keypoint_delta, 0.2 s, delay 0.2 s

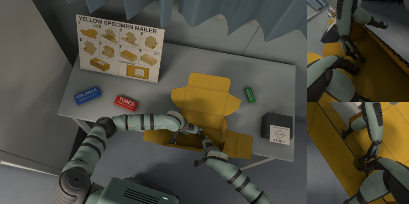R 242 1250 226, 1 99 -11, -3 11 99, 81, tips 13 -9 104, 18 89 104, 2 90 104. L 183 1256 304, 1 100 0, -100 1 1, 68, tips 12 0 105, 17 -80 106, 3 -81 105. Base. Camera 2070, 0 94 35, 100 0 0

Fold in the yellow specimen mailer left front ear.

R502508503498496493498502493t500499500i500500500m502500502 L492465502527499498472499499t502478499i500516500m501510500 B500500500
